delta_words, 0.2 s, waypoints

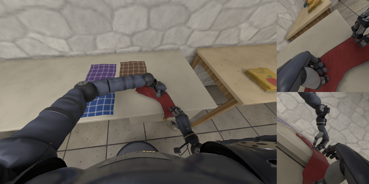R 219 590 222, -21 69 69, -20 -72 66, 83, tips 15 -2 124, 21 96 125, 4 96 125, -13 97 122, -28 97 106. L 153 576 380, 0 100 0, -93 0 -37, 8, tips 16 -35 124, 22 -58 125, 5 -58 125, -12 -59 122, -28 -61 109. Base. Head -5 55. Camera 1394, 0 82 57, 100 0 0

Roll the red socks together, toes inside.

R right 0 tipaway 0 close 1t500500500i500500500m500500500r500500500l500500500 L left 1 down 1 away 6 open 1t499500500i500499501m500500501l500500500 B500500500
